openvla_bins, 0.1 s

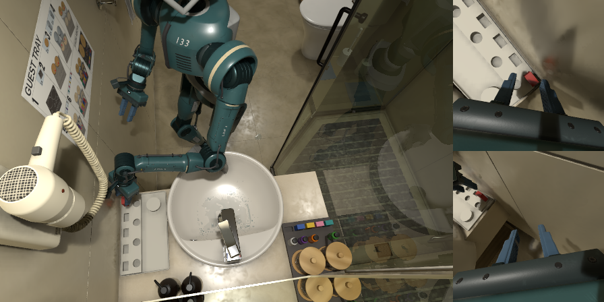R -401 -141 1076, -44 79 43, -79 -57 24, 35. L -390 176 1020, -30 64 71, -73 -63 26, 44. Base. Camera 1912, 3 -42 -91

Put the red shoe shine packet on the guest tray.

128 128 128 128 128 128 82 127 128 130 128 128 128 101 128 128 128
